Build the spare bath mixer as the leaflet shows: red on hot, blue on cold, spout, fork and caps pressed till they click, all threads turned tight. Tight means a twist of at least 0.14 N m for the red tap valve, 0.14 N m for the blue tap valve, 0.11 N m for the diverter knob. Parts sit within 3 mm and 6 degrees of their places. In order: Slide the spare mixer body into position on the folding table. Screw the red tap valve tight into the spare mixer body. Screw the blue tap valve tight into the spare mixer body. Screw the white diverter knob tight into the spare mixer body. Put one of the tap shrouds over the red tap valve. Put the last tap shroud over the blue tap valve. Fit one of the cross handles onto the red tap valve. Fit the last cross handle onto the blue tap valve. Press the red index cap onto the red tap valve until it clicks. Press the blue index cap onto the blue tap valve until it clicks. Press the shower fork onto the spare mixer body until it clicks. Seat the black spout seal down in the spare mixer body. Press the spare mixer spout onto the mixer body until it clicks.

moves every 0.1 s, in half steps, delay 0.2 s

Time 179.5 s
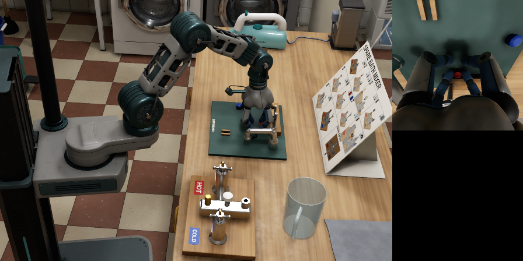C540 R563800626507600501575494566034t500475657i524500657m500528658r472500658e503698599

Rt500501500i500500501m500496500r504500500
Rt500501500i498500500m500498499r502500499
Rt500504499i495500498m500492496r508500496
Rt500508497i488500494m500486493r514500493
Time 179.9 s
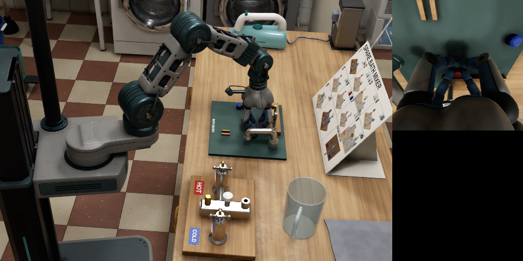C540 R563800626507600501575494566027t500479656i518500656m500525657r475500657e503698599

hold
Rt500503498i494500497
hold
hold
